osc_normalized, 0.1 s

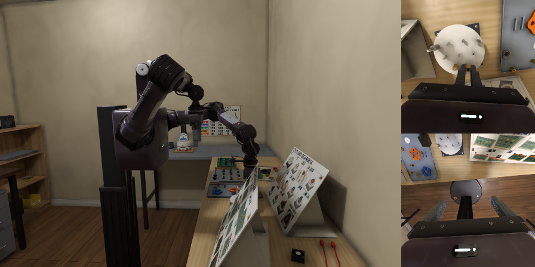R 301 -63 352, 0 0 -100, 0 -100 0, 110. L 538 33 89, 0 0 -100, 26 97 0, 11. Base. Camera 430 -1085 545, -11 98 -15, 99 11 -3

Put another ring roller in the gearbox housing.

[0.000, 0.000, 0.000, 0.000, 0.000, 0.000, -1.00, 0.000, 0.001, -0.035, 0.002, -0.007, -0.001, 1.00, 0.000, 0.000, 0.000]
